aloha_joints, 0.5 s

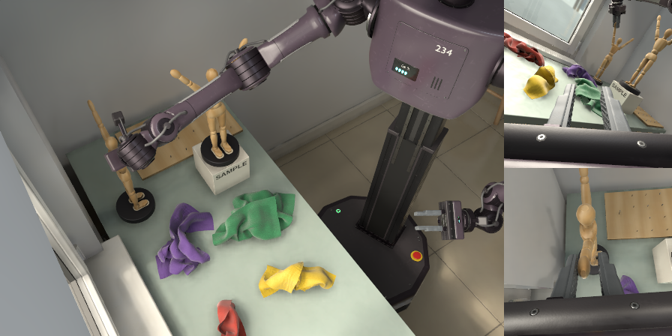R joints 56 32 -27 44 -8 -101 -74, 613 -551 1148, -21 -63 -75, -94 33 -2, 23. L joints -21 38 -65 65 56 66 -108, 193 150 911, 64 -76 12, -72 -54 43, 30. Torso joints 933. Base. Camera 1054 201 2207, -46 -35 -82, -59 81 -2
[-0.373, 0.668, -1.129, 1.139, 0.985, 1.160, -1.886, 0.27, 0.971, 0.554, -0.467, 0.769, -0.140, -1.762, -1.294, 0.21, 0.933, 0.000, 0.000, 0.000]

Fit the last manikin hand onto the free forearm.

[-0.374, 0.668, -1.129, 1.139, 0.985, 1.161, -1.886, 0.27, 1.009, 0.548, -0.449, 0.838, -0.166, -1.852, -1.310, 0.19, 0.934, 0.000, 0.000, 0.000]
